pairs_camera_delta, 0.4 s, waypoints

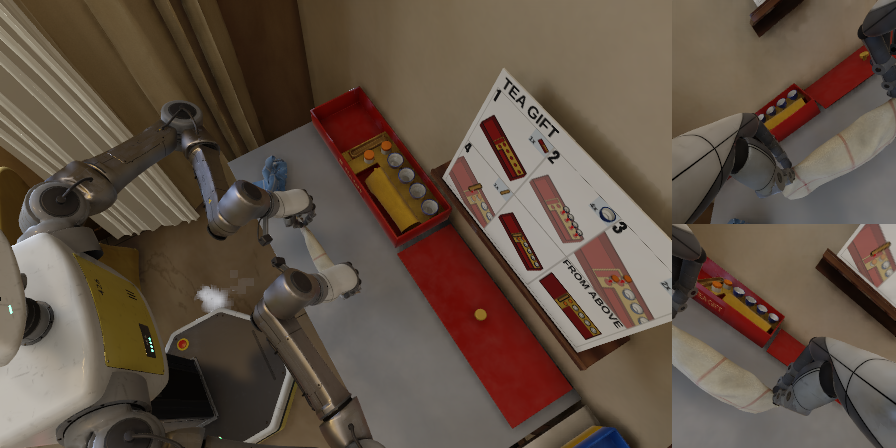R 12 150 1024, 6 39 92, 87 -46 14, 0, tips 17 43 135, 23 53 135, 6 54 135, -12 52 132. L -86 -4 1097, 6 39 92, -87 46 -14, 0, tips 17 -42 133, 19 -57 134, 7 -48 68, -11 -47 61. Base. Camera 1169, -6 -39 -92

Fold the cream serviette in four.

R: position x=-4 y=+4 z=+3 rotation rx=+0.2 ry=-0.4 rz=-0.2 thumb thumb_x=+3 thumb_y=+23 thumb_z=-10 index index_x=-2 index_y=-14 index_z=-6 middle middle_x=-1 middle_y=-5 middle_z=-3 ring ring_x=+0 ring_y=+0 ring_z=+0 | L: position x=-4 y=+4 z=+3 rotation rx=+0.1 ry=-0.2 rz=+0.1 thumb thumb_x=+1 thumb_y=-13 thumb_z=-5 index index_x=+2 index_y=+12 index_z=-5 middle middle_x=+0 middle_y=+0 middle_z=+0 ring ring_x=+0 ring_y=+0 ring_z=+0 | base forward=+0 left=-1 turn_left=+0.0
